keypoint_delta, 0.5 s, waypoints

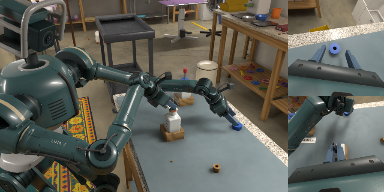R 100 532 828, 62 72 32, 47 -1 -88, 9. L 379 633 866, 68 72 -11, -17 1 -99, 64. Base. Camera 703, -2 50 86, 100 3 0

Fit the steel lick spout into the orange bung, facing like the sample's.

R504524501499504489491505504 L502502500499501501499501501 B500500500
